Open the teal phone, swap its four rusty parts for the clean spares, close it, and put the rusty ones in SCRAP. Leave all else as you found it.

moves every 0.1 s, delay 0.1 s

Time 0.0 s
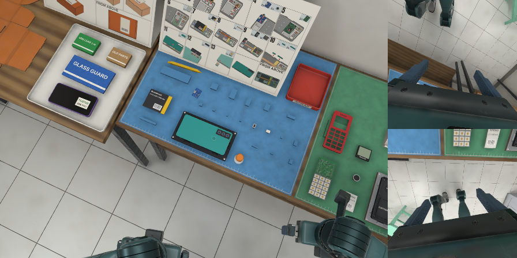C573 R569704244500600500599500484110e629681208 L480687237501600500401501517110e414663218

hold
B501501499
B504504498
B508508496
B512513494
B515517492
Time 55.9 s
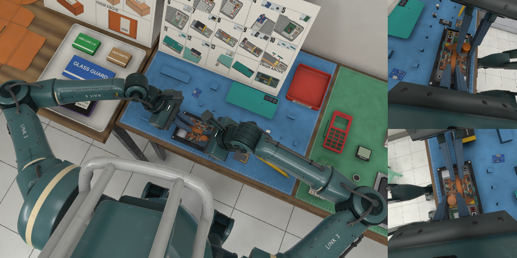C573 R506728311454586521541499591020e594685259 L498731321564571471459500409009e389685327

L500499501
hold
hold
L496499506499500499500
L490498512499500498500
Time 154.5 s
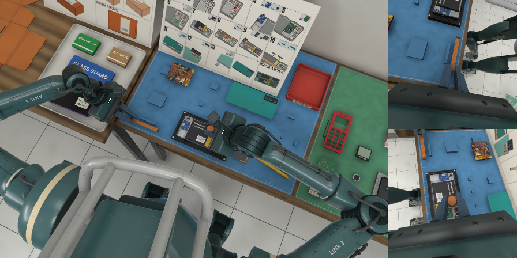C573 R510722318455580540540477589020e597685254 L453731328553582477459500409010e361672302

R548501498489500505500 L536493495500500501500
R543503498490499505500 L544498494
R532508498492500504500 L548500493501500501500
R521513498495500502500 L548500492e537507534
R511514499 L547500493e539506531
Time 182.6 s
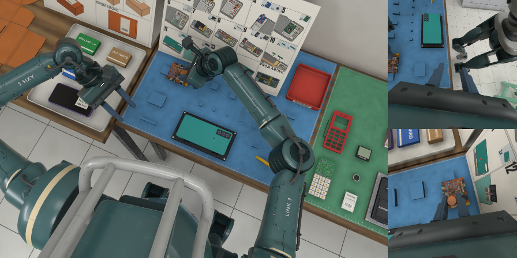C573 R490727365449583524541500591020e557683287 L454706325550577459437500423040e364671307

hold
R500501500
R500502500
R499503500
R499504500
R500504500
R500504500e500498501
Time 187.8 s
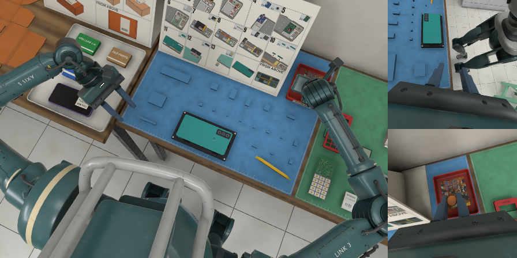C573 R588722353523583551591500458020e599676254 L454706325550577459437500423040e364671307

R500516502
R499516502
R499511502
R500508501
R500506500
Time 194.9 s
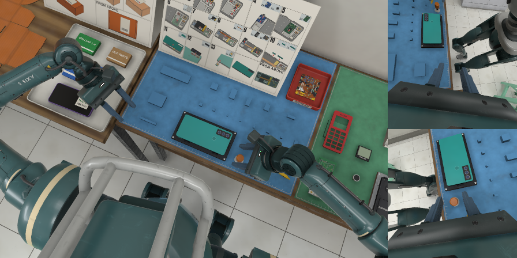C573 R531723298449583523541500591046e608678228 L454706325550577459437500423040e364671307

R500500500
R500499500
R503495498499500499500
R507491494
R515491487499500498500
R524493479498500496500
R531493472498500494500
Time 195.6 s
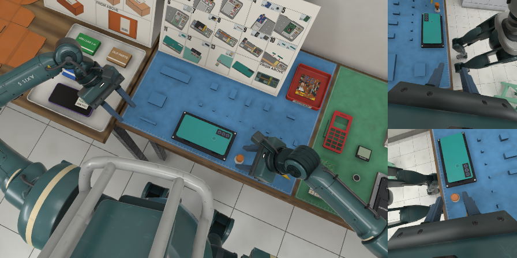C573 R534721295451584522541500591046e609676224 L454706325550577459437500423040e364671307

R535493469497500494500
R536493467497500494500
R537493467497500494500
R536493468496499494500
R533494471496499494500
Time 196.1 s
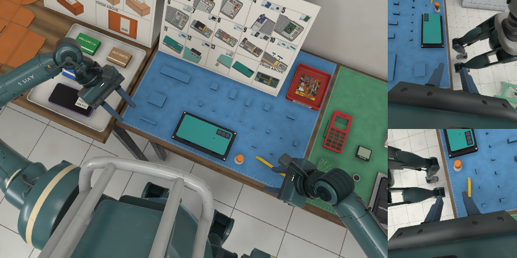C573 R551717280459589519541499591046e608670200 L454706325550577459437500423040e364671307

R528495476497500495500
R523495479498500496500
R517497485498500497500
R510498491499500498500
R505499496
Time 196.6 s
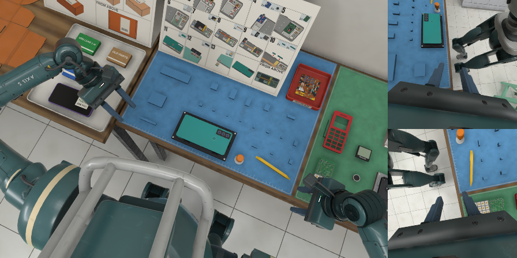C573 R567714266467593515541500591046e603667185 L454706325550577459437500423040e364671307

hold
hold
hold
L511502496501500501474
L524505492502500502500
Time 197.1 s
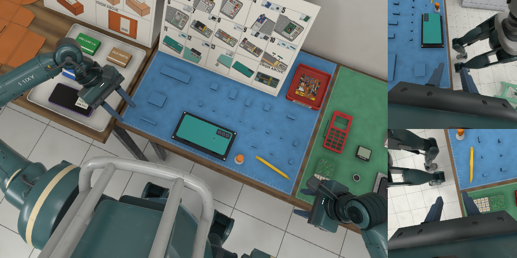C573 R569714264469594514541500591046e603667183 L455706324550577460437500422040e364671307

L536507489502499503500
L543508487502499503500
L547509486503499503500
L547509486504499504500
L547509485503499504500e546504531
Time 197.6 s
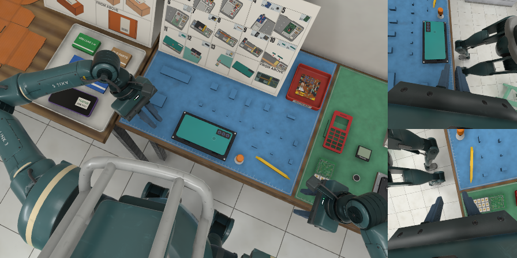C573 R569714264469594514541500591046e603667183 L474710318546581463437500422014e377676320

L547508485503499503500e547503527
L547508486503499503500e551503524
L548509486503499503500e555504520
L548509486503499503500e555501516
L547509485504499503500e557500511
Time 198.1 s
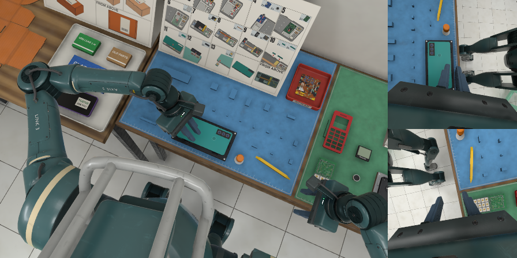C573 R569713264469594514541500591046e603667183 L504716309540586468438499421014e405679335

L546509486504499504500e557500506
L548508486503499503500e559498501
L548509486503499503500
L547509485503499503500
L547509486503499503500
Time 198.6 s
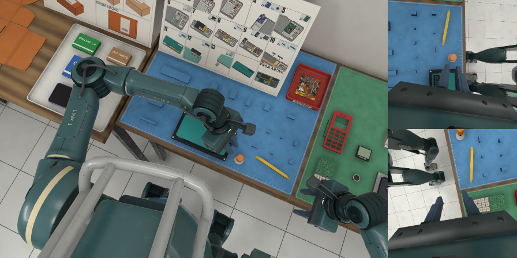C573 R569714264469594514541500591046e603666183 L530721301534590474439500421014e438678338

L547509486503499503500
L544508487503499503500
L538508489502499503500
L529510492502499502500
L520513495
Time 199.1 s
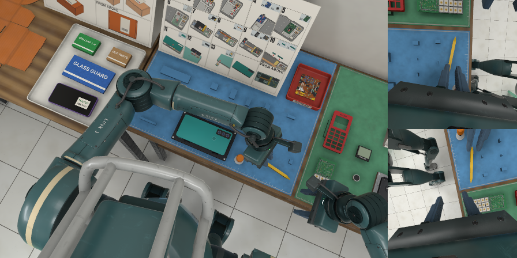C573 R569714264469594514541500591046e603667183 L554726293528594479440499420014e466677329

L510514498
L503512501500500500500
L500507501
L500503500
hold
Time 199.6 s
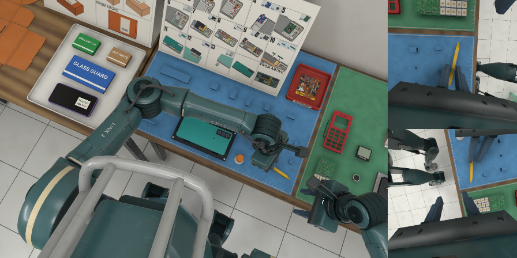C573 R569714264469594514541500591046e603667183 L558731293527594479441500420014e471679325

hold
hold
L500505498
L501510497
L502511496
L501508497
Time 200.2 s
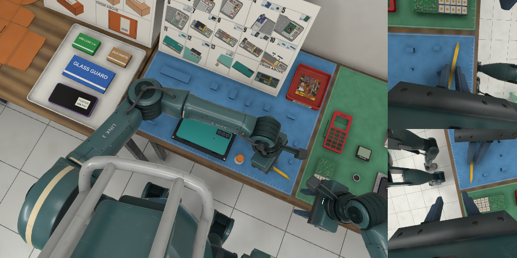C573 R569714264469594514541500591046e603667183 L558734292527594479441500420014e471681325

L501505499
hold
L500500500
hold
L500500500500500500486
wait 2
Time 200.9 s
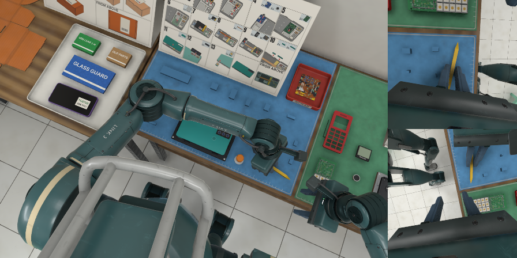C573 R569714264469594514541500591046e603667183 L558736291527594479441500420012e472682324

hold
hold
hold
L500498500
L499488501
L497478503
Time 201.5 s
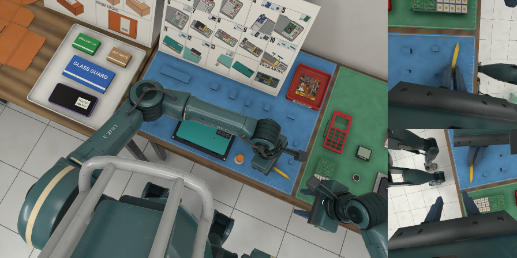C573 R569714264468594514541500591046e603667183 L558735291527594479441500420007e472682324

L490479512500499500500
L482487522500498500500
L474494534500497500500
L468498541500496500500
L466500543500496500500
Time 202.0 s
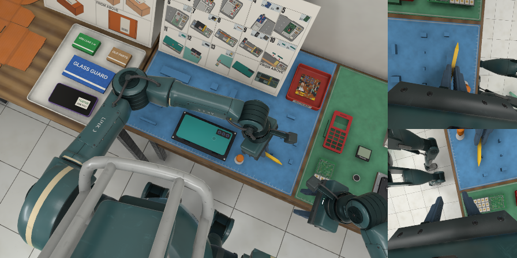C573 R569714264468594514541500591046e603667183 L549727303529594481444500417007e463677330

L466500543500496501500
L466500543500496501500
L466500543500496500500
L466500542499496500500
L466500543500496500500
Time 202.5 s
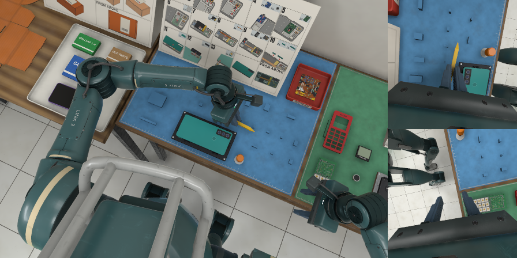C573 R569714264468594514541500591046e603666183 L530727327530594483451500413007e441678338

L466500543500495500500
L467500542500496500500
L466500543500496500500
L466500543500496500500
L467500543500496500500
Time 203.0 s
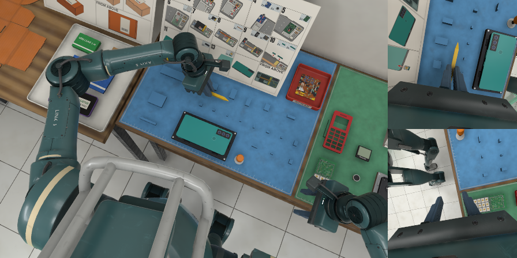C573 R569714264468594514541500591046e603666183 L512727348531594485457500410007e423678339

L467500543500496501500
L469500540500496501500
L472500536500496500500
L479507527
L486514518501498500500
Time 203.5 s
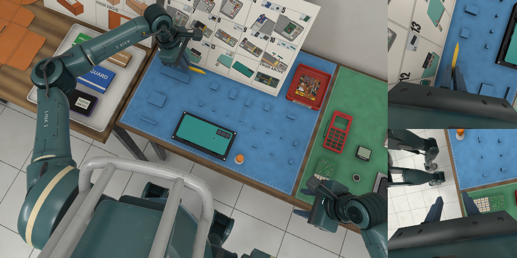C573 R569714264469594514541500591046e603666183 L495727371532594487464499407007e414677338

L494516509
L498513503
L500508500
hold
hold
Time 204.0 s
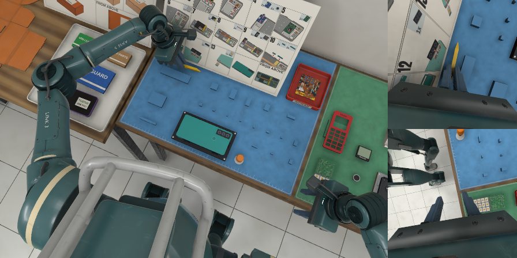C573 R569714264469594514541500591046e603667183 L491734376532594488466500406007e413680337

hold
L500501500
L500503500
L500504500
L500504500
L500503500
L500503500
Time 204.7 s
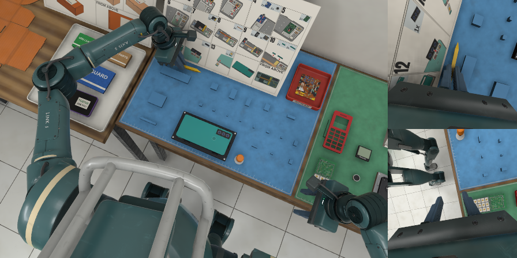C573 R569714264469594514541500591046e603667183 L491736376532594488466500406007e413681337

L500504500
L500504500
L500500500
hold
hold
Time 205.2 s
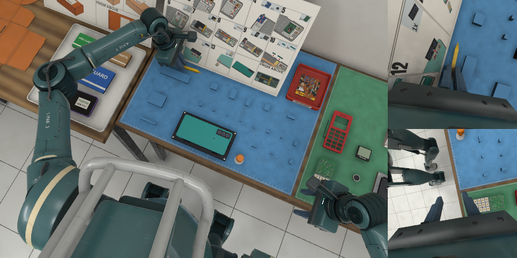C573 R569714264469594514541500591046e603666183 L491737376532594489466500406007e414681337

hold
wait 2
L500500500500500500514
L500500500500500500508
hold
hold
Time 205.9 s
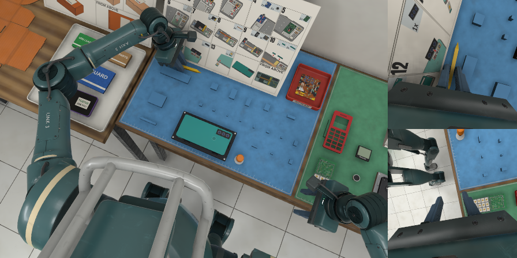C573 R569714264469594514541500591046e603667183 L491736376532594488466500406015e413681337

L500497500
L500490500
L500485500
L500487500
L500491500
hold
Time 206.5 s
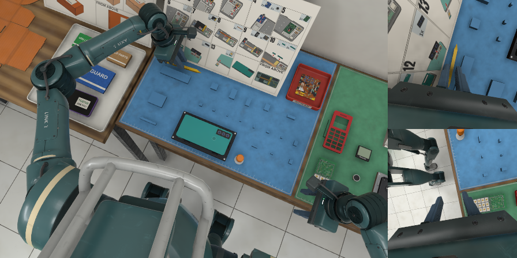C573 R569714264469594514541500591046e603667183 L491731376532594489466500406015e413679337

hold
hold
L498490498500500500535
L495479495
L489474489
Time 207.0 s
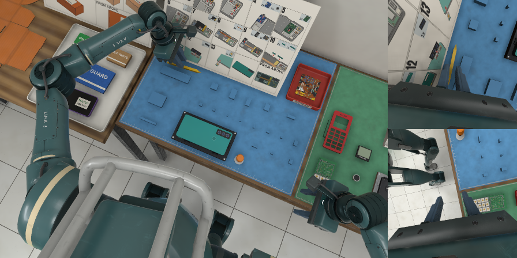C573 R569714264468594514541500591046e603667183 L490729375532594488466500406019e412678337

L482474483
L476477477
L472480472
L471483471
L472484472
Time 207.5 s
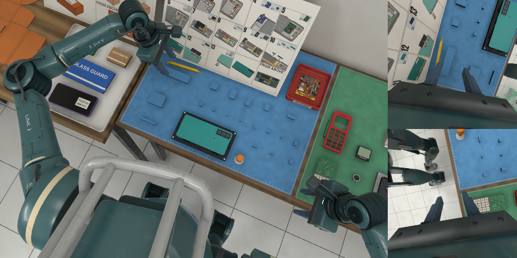C573 R569714264468594514541500591046e603667183 L480715365532594489466501406050e398673333

L477486476
L482489482
L487492487
L491495491
L496498496
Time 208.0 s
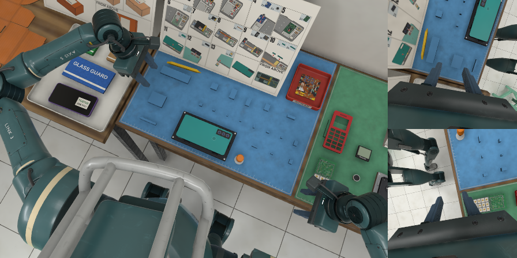C573 R569714264468594514541500591046e603667183 L469709354532594489466501406050e385671327

hold
L500500500
hold
hold
hold
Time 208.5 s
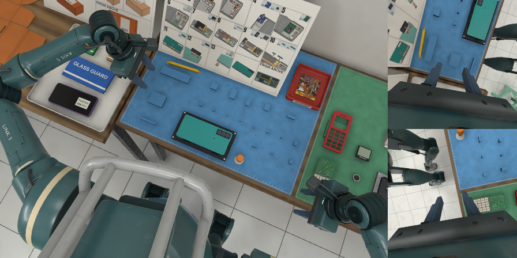C573 R569714264469594514541500591046e603667183 L467708352532594488466500406050e384671326

hold
hold
hold
hold
hold
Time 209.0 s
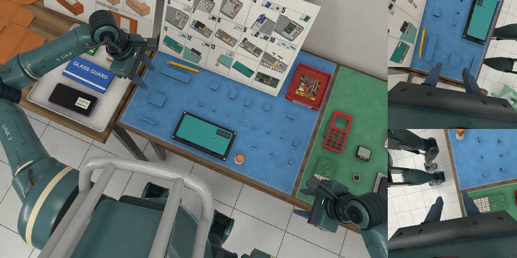C573 R569714264469594514541500591046e603667183 L467708352532594488466500406050e384671326

done
